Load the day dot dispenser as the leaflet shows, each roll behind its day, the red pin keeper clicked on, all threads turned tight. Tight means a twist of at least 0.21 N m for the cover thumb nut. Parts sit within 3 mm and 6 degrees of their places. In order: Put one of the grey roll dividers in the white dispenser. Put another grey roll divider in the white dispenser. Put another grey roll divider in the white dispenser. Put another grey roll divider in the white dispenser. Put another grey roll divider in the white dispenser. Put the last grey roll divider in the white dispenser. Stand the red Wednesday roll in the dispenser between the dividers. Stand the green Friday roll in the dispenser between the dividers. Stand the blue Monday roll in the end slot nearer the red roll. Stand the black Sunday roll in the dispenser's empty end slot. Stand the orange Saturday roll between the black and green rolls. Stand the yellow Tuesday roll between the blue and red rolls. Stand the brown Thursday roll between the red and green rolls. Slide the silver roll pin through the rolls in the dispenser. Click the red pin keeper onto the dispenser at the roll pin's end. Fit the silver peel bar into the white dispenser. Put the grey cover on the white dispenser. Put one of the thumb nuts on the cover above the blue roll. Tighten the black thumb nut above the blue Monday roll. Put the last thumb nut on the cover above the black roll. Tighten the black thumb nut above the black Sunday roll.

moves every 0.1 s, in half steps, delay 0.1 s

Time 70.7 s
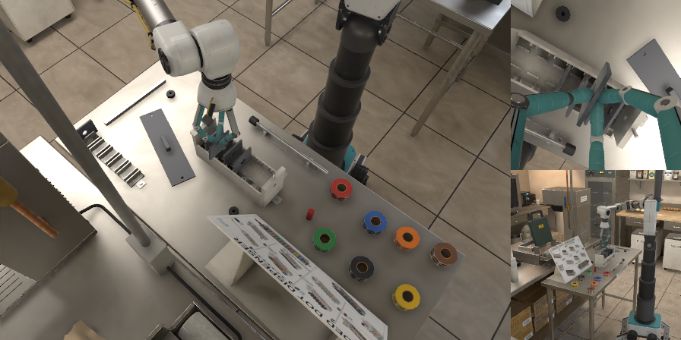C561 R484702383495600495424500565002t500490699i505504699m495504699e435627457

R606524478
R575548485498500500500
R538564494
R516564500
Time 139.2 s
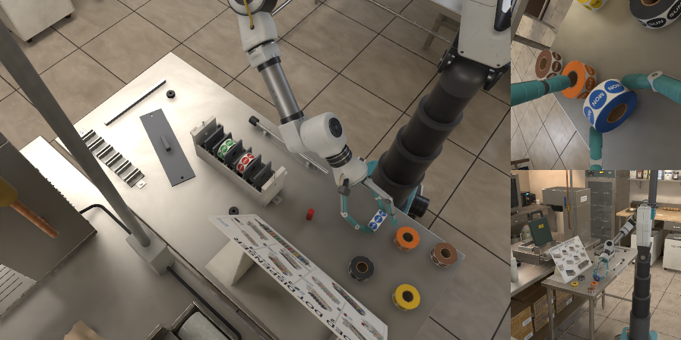C561 R582735345558565450450576541063t500464699i534519700m466519700e500647449

Rt500508498i485492497m515492497
hold
Ri486495497m514495497
Rt500496502i496503500m504502500
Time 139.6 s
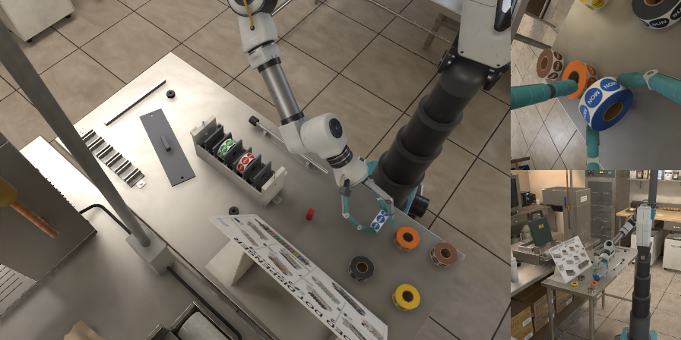C561 R582735345559564451450577541054t500472697i533514699m467514699e500648449

Ri495504500m505503500
Rm506504500
Ri493501500m507502500
Ri492500500m508500500
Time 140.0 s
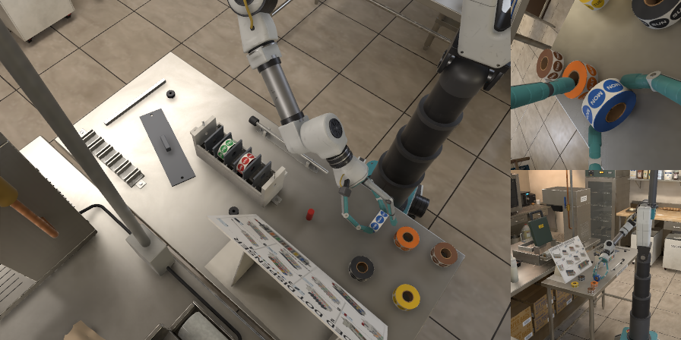C561 R582735345559564451450577541060t500467700i533519700m467519700e500648449

Ri491499499m508499499
Ri491498499m509498499
R502494502i490497498m510497498
R502470502i489497498m511497498
R502438502i488497498m512496498
